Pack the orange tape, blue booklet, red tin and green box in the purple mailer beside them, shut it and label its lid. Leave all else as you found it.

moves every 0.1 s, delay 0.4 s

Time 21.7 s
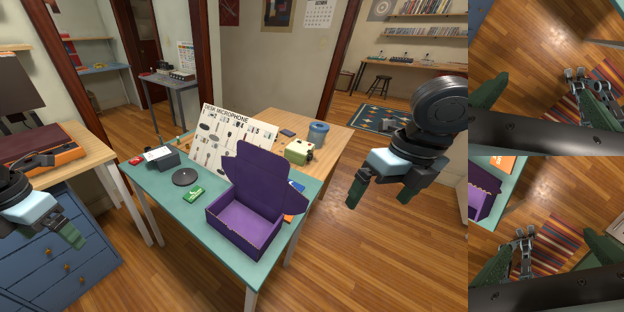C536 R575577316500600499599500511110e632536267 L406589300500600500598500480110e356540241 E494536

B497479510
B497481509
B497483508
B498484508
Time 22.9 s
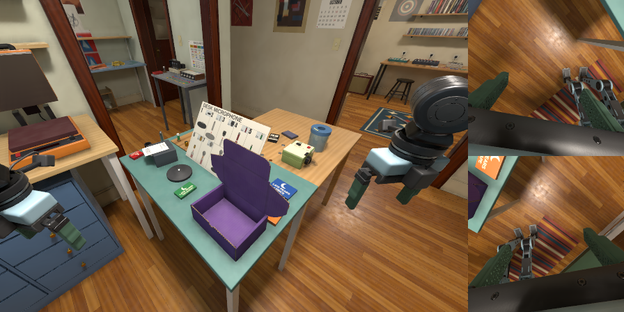C536 R575577316500600499599500511110e633536267 L406589300500600500598500480110e357540241 E494536

B501497502
B504491505
B508483510
B512476514
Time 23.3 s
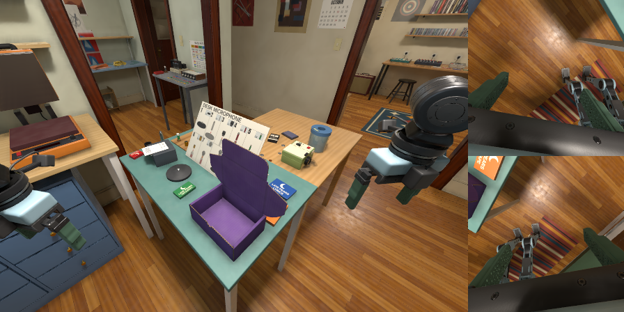C536 R575577316500600499599500511110e633536267 L406589300500600500598500480110e357540241 E494536

R503502502500501500500 B515471516
B516470517
B515471516
B513475514
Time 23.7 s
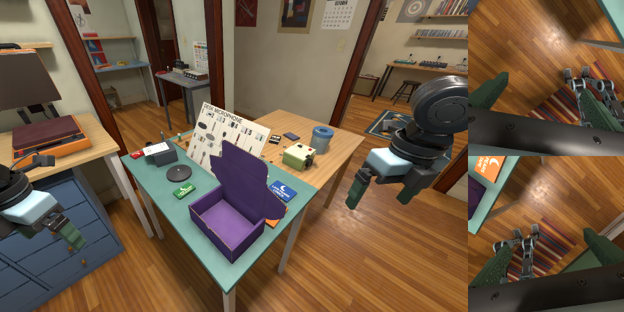C536 R575577316501600500599499511110e633536266 L406589300501600500598499480110e357540241 E494536

B509481511
B505490507
hold
L497500498500500500500
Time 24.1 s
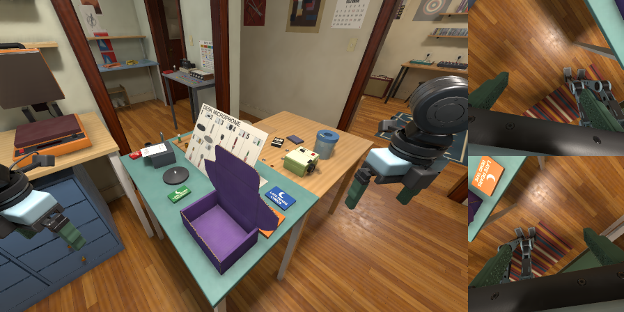C536 R575577316501600500600499510110e632536266 L406589299500600500598500480110e356540240 E494536

L498500499
hold
L502500501
hold
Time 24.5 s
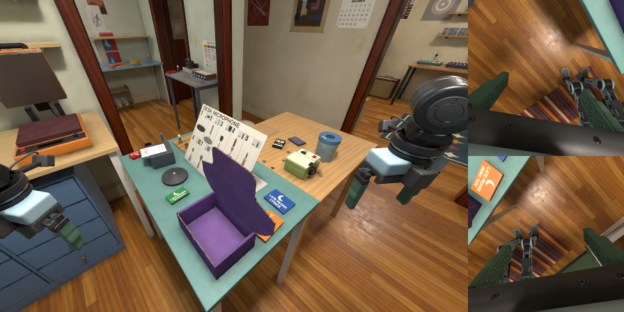C536 R575577316501600500600500510110e633536267 L406589299500600500598500480110e357540240 E494536

hold
hold
hold
hold
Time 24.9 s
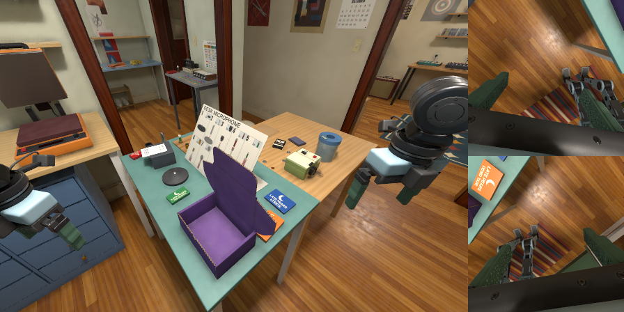C536 R575577316501600500600499510110e633536267 L406589299500600500598500480110e357540240 E494536

hold
hold
R502500500
R503499500500499500500
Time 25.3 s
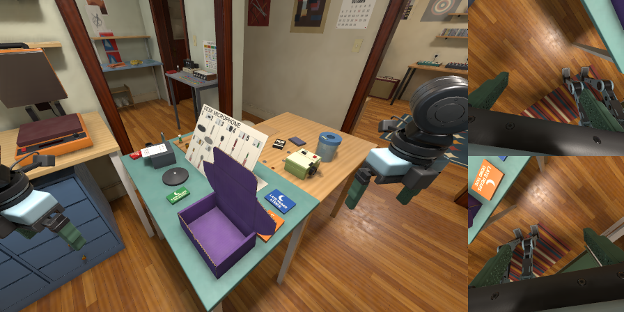C536 R575577316501600500600499510110e633536267 L406589299500600500598500480110e358540241 E494536

R505499500
R506499500500499499500e502496496
R507499500500499499500e502495495
R508498500500498499500e503495495
R509498499500498499500e503496494
R510498499500498499500e504497494
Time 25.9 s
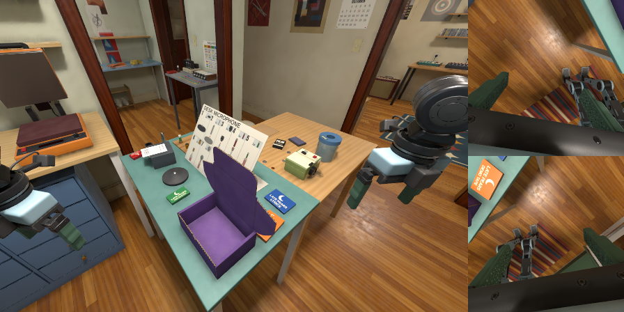C536 R576577316501600500599499511110e634536267 L406589299500600500598500480110e358540241 E494536

R511497499500497500500e503496493
R513499499499497500500e504496491 Le500498500
R514498499499497500500e504497490
R514499498499497500500e504497489
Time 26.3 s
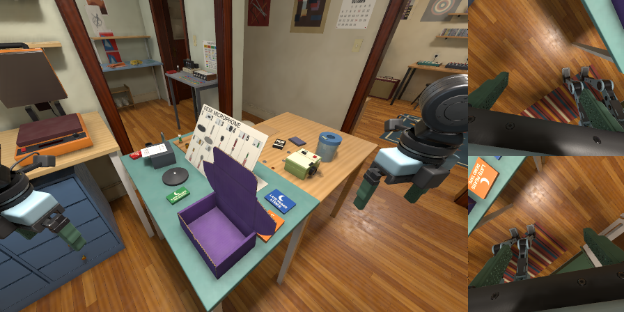C536 R580576316502600499599498513110e635534264 L406589299500600500598500480110e358540240 E494536

R515498498500497500500e504497489
R515498497500496500500e505498487
R516500497499496501500e505499487
R516501496499496502500e505500486
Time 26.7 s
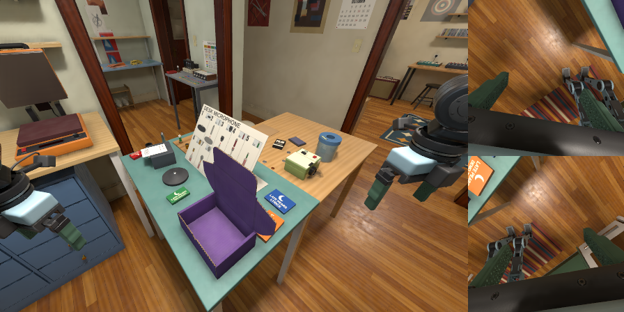C536 R585576315502600499598498517110e636533261 L406589299500600500598500480110e358539241 E494536

R515500496499496502500e505500486
R515501495499495502500e505503487
R515502495499494503500e505505486
R514503495499494504500e504504487
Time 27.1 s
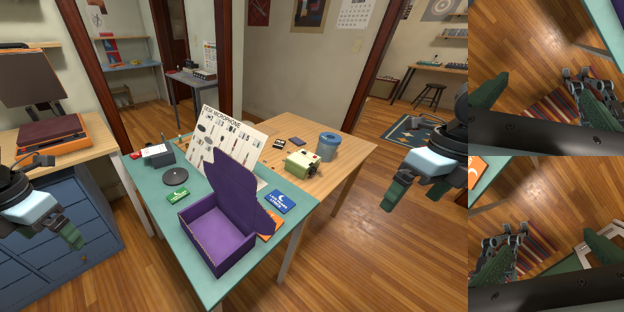C536 R592575314502600498597499523110e639532255 L406589299500600500598500480110e358539241 E494536

R512505496499494504500e505507487
R511505496500493505500e503508489
R510507495500492505500e503510489
R508508495500492506500e503513490
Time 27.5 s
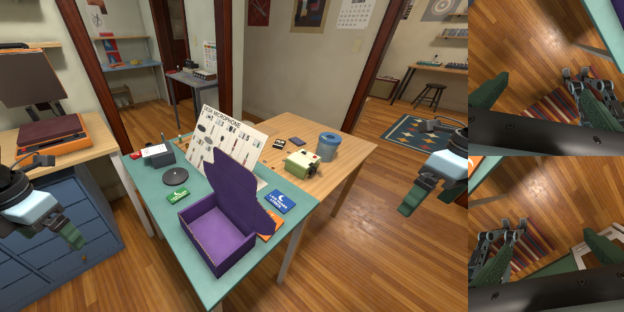C536 R599576312498600497595503530110e641533249 L406589300500600500598500480110e358539241 E494536

R506509496500491507500e502514492
R503509497501490507500e502513494
R501510498501489507500e502514496 Le500503501
R499511499501489507500e501514497
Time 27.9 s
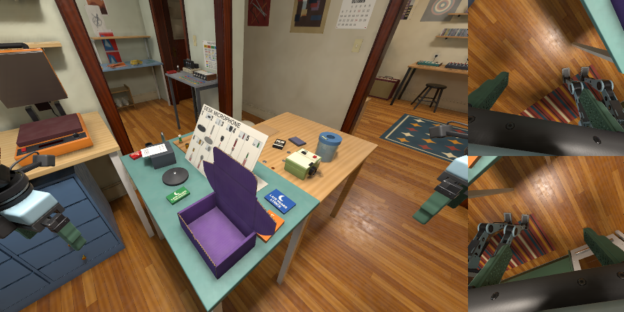C536 R603578310491600496591510540110e643537244 L406589299500600500598500480110e358539240 E494536

R496511500501488508500e500514498
R493509502502487509500e501506499
R491510502503487509500e500500500
R489509503503486508500e499491502
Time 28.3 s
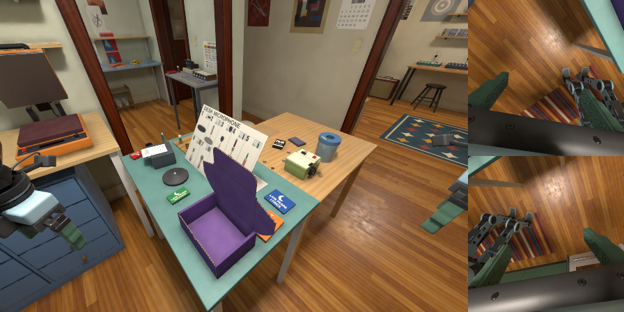C536 R605582309481598494583519553110e644543242 L406589300500600500598500480110e358540241 E494536

R487511504503485508500
R485510505504485508500
R483507506504484508500e488433511
R482506507504484507500e486589524
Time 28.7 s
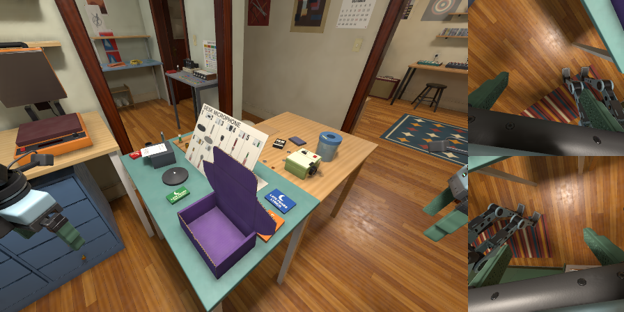C536 R602586309470595493569527568110e644545241 L406588299500600500598500480110e358540240 E494536

R483504508506483507500
R482508508507479509500
R479506511509475511500
R474506512510471512500e495517522
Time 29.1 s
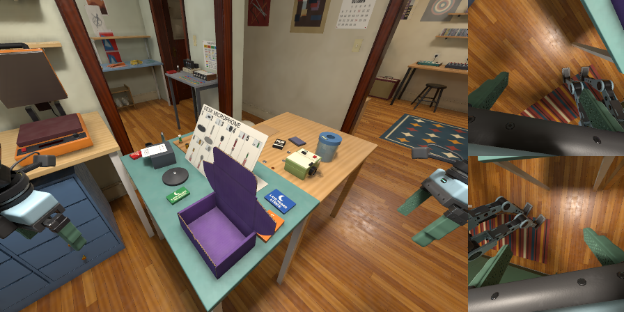C536 R595591311461592488548531582110e642537244 L406589300500600500598500480110e357540241 E494536

R469506513511469512500
R466506513511469511500
R470506510508473509500
R478499508506481505500
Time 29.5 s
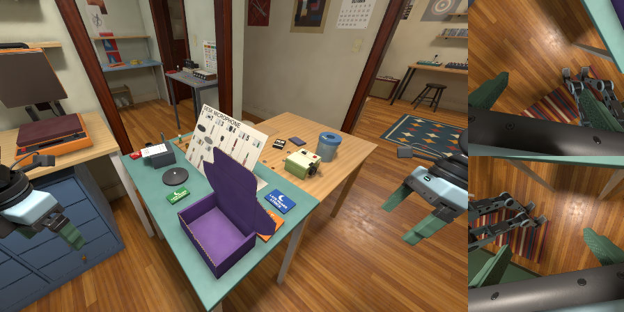C536 R590591313460590486535530589110e642539249 L406589299500600500598500480110e358540241 E494536

R483496506506485502500
R484497505506485502500
R485497505505485502500e490479516
R486496506504486501500
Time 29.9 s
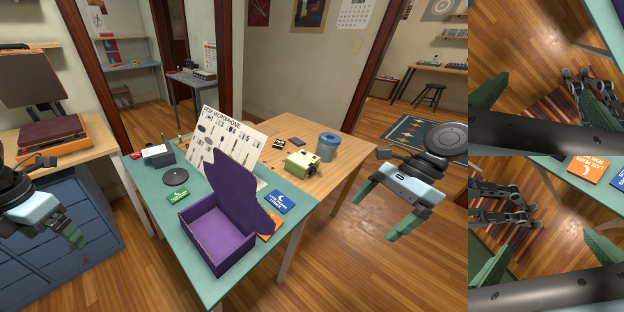C536 R579594318454587480495520598110e638542259 L406590300500600500598500480110e358540241 E494536

R488494506505486500500
R489495504505487500500
R491496504504488500500
R492496504504489499500
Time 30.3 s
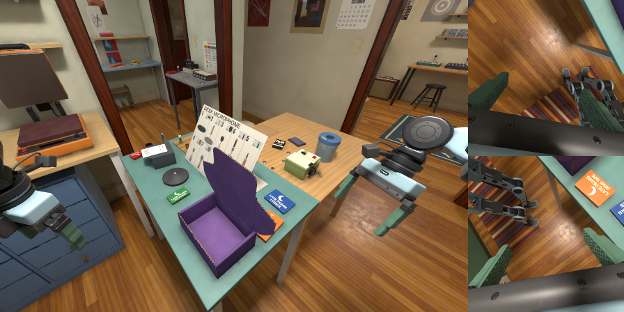C536 R571593320456587476473512595110e634539266 L406590300500600500598500480110e358540241 E494536

R493496504504489499500
R494496504504490499500
R495496504503491499500
R497496503503492499500
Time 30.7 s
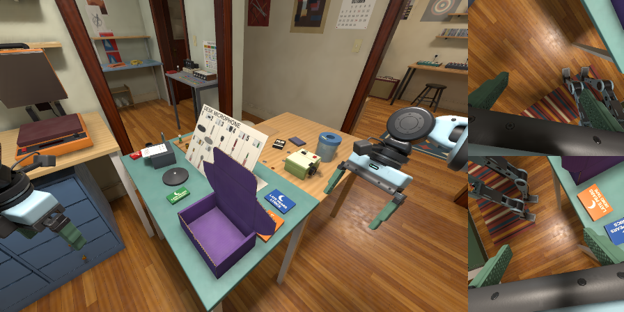C536 R567590322461588474454506589110e630534272 L406589300500600500598500480110e358540241 E494536

R497496503503493499500e499555510 Le501500500
R498496502502494499500e499552509
R502494503502495498500e499536506
R502490504504495499500e497510504
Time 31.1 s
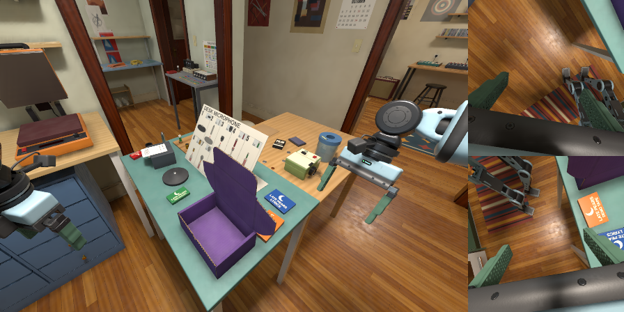C536 R564588324467590473441502581110e627532276 L406589300500600500598500480110e358540241 E494536

R500501501501496499500e498500502
R499498501501497499500 Le500505501
R499499501501498499500
Re499496501
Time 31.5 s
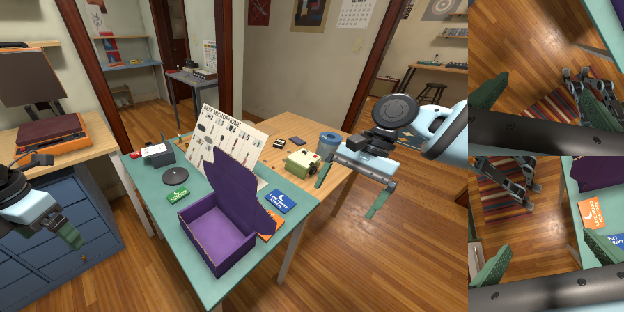C536 R563585325470592474434500575110e626542278 L406588299500600500598500480110e358538240 E494536

R500498501500499500500
R500499500
hold
hold
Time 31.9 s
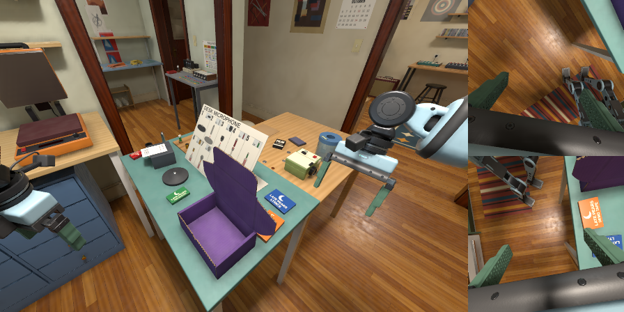C536 R563585325473593474430500572110e626542279 L406589299500600500598500480110e358540241 E494536

hold
hold
R511502486e511496486
R522505471e523493469
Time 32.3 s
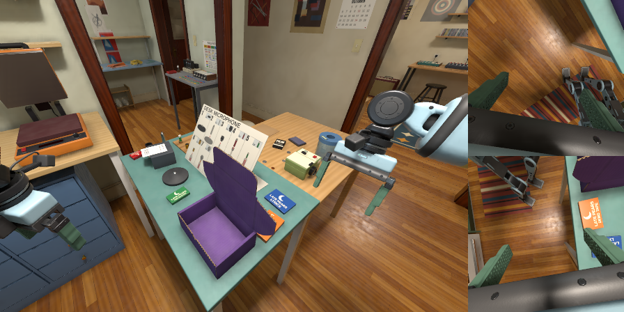C536 R563585325473593473430500571110e625541280 L406589299500600500598500480110e358540241 E494536

R529506460e528492458
R532507456e529496451
R534508454500500500500e527502448
R534508454
R534508454500500500500
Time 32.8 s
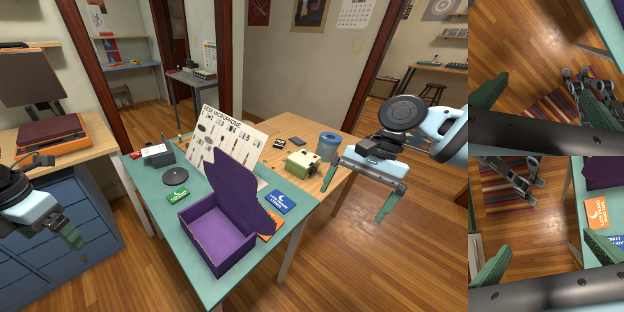C536 R567586319474593474430500571110e630539273 L406589299500600500598500480110e358540240 E494536

R535508454
R535508454
R534508454
R535508454e498526440
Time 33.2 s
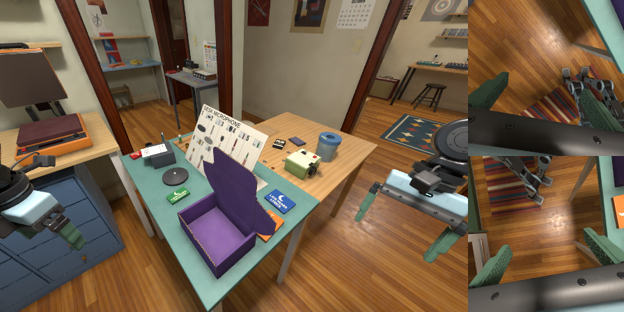C536 R581589300473593474430500571110e641541252 L406589300500600500598500480110e358540241 E494536

R535510455e492524442
R531520459e489519445
R526532467500500499500e487513453
R517545480
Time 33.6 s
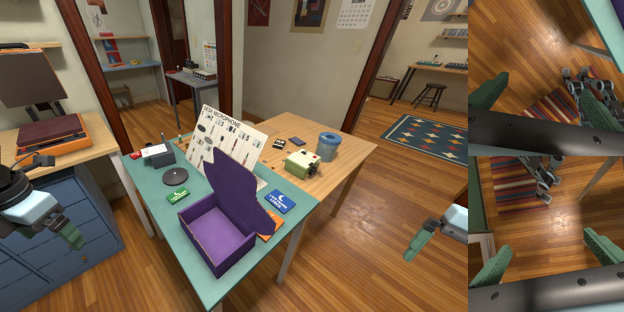C536 R596593281473593475430499572110e645553226 L406589300500600500598500480110e358540241 E494536

R507552492
R502557499e497509497
R501558501e499509503
R500557502e502504508
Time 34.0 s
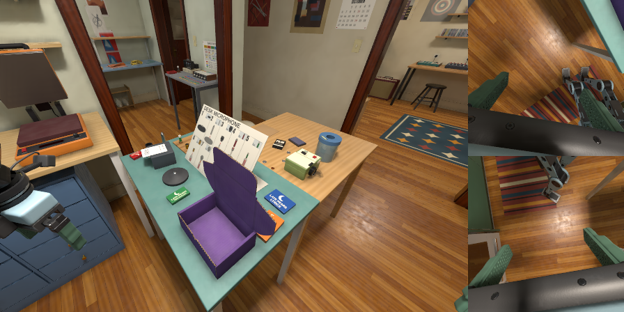C536 R609602263473593474430499572110e641561203 L406589300500600500598500480110e358540241 E494536

R500557501500501500500e504501513
R500557501
R499555503
R498547507501500500500
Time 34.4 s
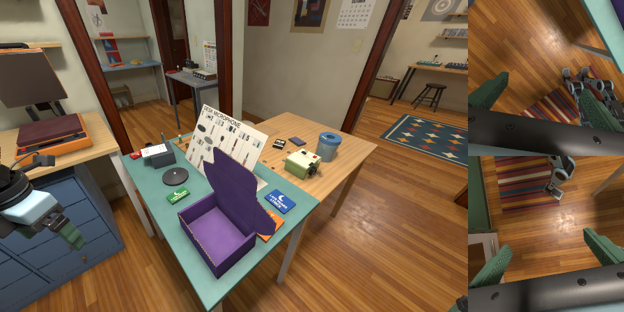C536 R611629261473593474430500571110e639565201 L406589299500600500598500480110e358540241 E494536

R497539512
R495532515
R494521520
R494510526e497514521
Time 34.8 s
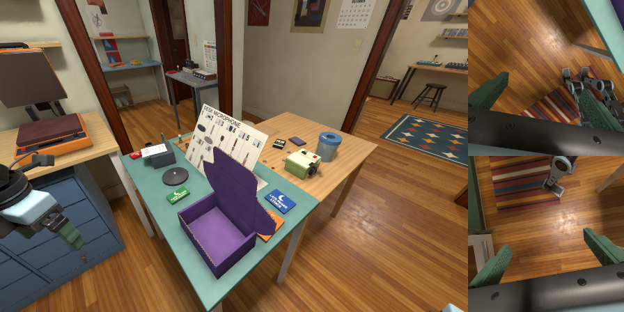C536 R610650261473592473430500572110e641565208 L406589299500600500598500480110e358540240 E494536

R493505529e492527511
R491504531e488534511
R490502538
R489500544
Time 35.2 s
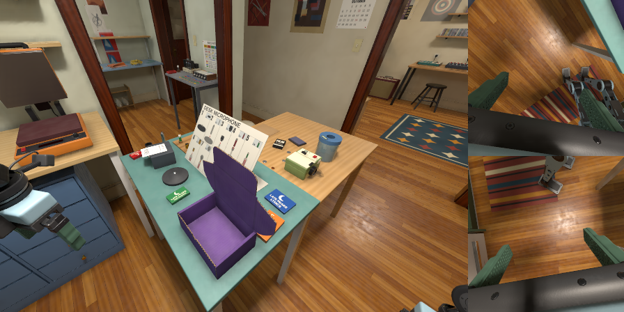C536 R609664267473593474430500571110e643566223 L406589299500600500598500480110e358540240 E494536

R487499549
R485496554
R484486553
R483474548
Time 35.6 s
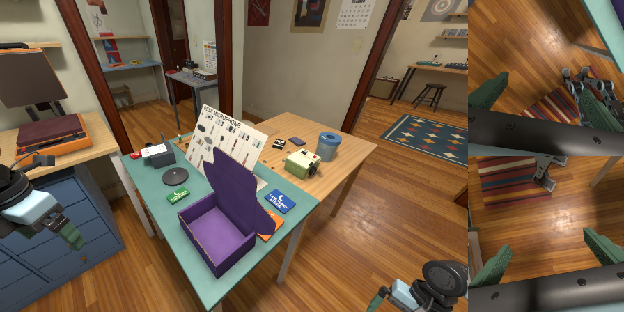C536 R606666281473593474430500572110e638580230 L406589300500600500598500480110e358540241 E494536

R484462538501500500500
R484454529
R485450524
R485450524e497486526
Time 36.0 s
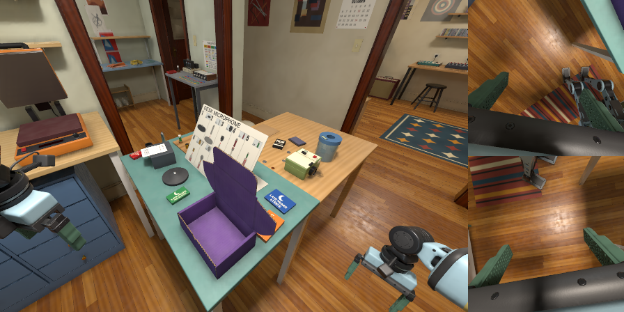C536 R599663303473593473430500572110e628592245 L406589299500600500598500480110e358540241 E494536

R481452525500499500500e498478530
R476456526e496475533
R467466527e489479535
R458477528e479489537
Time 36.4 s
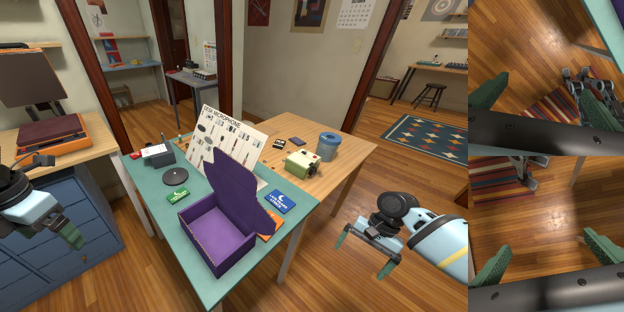C536 R593645317473593474431500572110e625591257 L406589299500600500598500480110e358540241 E494536

R452485528e472493537
R450490528e467495535
R450494528e463498533
R450499527500500500494
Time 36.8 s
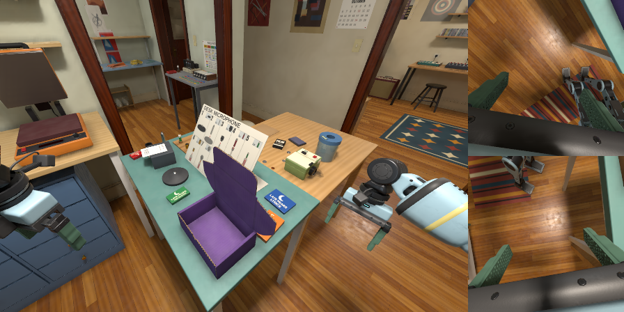C536 R582627328473593474430500572110e622582271 L406589299500600500598500480110e358540241 E494536

R450507526
R450513525501500500495
R457520520
R466520517
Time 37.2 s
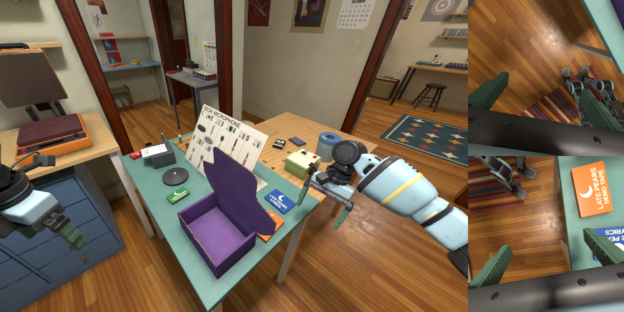C536 R561622341473593474430500571110e608580286 L406589300500600500598500480110e358540241 E494536

R480514510
hold
R500502500
hold
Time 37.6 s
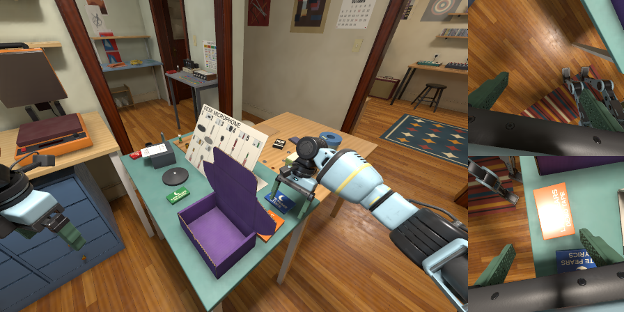C536 R541627351474593474430500571099e589580297 L406589299500600500598500480110e358540241 E494536

hold
hold
hold
R499500501
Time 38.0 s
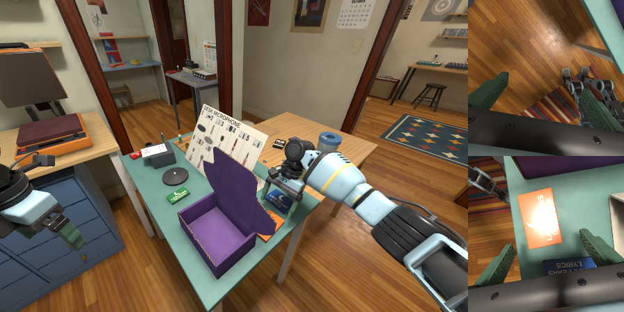C536 R536630354474593474430500571099e583581298 L406589299500600500598500480110e358540241 E494536

R498500501
hold
hold
hold
R494509491
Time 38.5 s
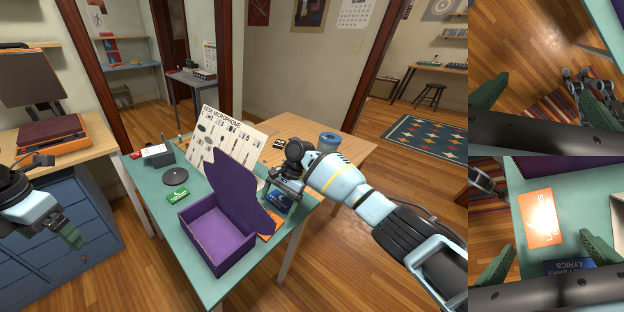C536 R536631354474593475430500571099e583581298 L406589299500600500598500480110e358540241 E494536

R488519483
R488522482
R491519487
R493519491
